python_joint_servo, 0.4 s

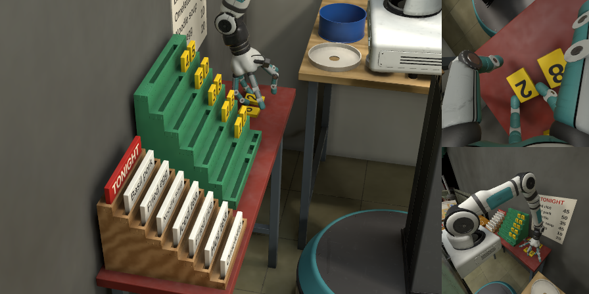R joints 16 63 97 -6 42 -6, 456 -134 33, -37 3 -93, 93 -8 -37, 74, tips 0 -44 147, 111 -36 131, 28 37 147, -27 36 147, -110 -36 132. Torso joints 779. Base. Camera 287 1773 1191, 12 -81 -58, -99 -14 -1
arm.servo_j([0.285, 1.095, 1.694, -0.106, 0.727, -0.105])
arm.gripper.move(0.074)
arm.move_thumb(0.000, -0.044, 0.147)
arm.move_index(0.111, -0.036, 0.131)
arm.move_middle(0.028, 0.037, 0.147)
arm.move_ring(-0.027, 0.036, 0.147)
arm.move_little(-0.110, -0.036, 0.132)
torso.move(0.779)
base.move(0.000, 0.000, 0.000)

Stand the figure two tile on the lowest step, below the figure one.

arm.servo_j([0.288, 1.060, 1.729, -0.108, 0.728, -0.106])
arm.gripper.move(0.073)
arm.move_middle(0.027, 0.037, 0.147)
arm.move_ring(-0.026, 0.036, 0.147)
